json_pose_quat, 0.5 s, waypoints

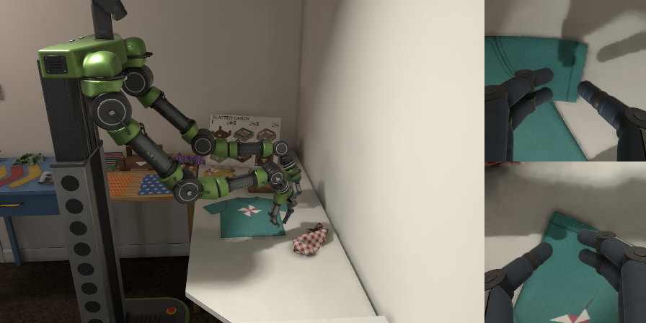R 656 -10 55, -9 -5 -100, -86 -50 10, 26, tips 0 -22 146, 12 21 147, -12 21 147. L 723 207 55, -9 5 -100, 86 -50 -10, 25, tips 0 22 146, 12 -20 147, -12 -20 147. Base. Camera 427 -1431 914, 5 92 -38, 100 -5 0
{"right": {"position": [0.656, -0.010, 0.055], "rotation": [0.042, 0.867, -0.496, -0.025], "gripper": 0.026, "thumb": [0.000, -0.022, 0.146], "index": [0.012, 0.021, 0.147], "middle": [-0.012, 0.021, 0.147]}, "left": {"position": [0.723, 0.207, 0.055], "rotation": [0.042, -0.866, -0.497, 0.026], "gripper": 0.025, "thumb": [0.000, 0.022, 0.146], "index": [0.012, -0.020, 0.147], "middle": [-0.012, -0.020, 0.147]}, "base": [0.000, 0.000, 0.000]}

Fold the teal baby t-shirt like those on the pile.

{"right": {"position": [0.665, -0.015, 0.014], "rotation": [0.043, 0.858, -0.511, -0.027], "index": [0.012, 0.022, 0.147]}, "left": {"position": [0.730, 0.211, 0.014], "rotation": [0.045, -0.866, -0.497, 0.026], "thumb": [0.000, 0.021, 0.146], "index": [0.012, -0.020, 0.146], "middle": [-0.012, -0.021, 0.147]}}
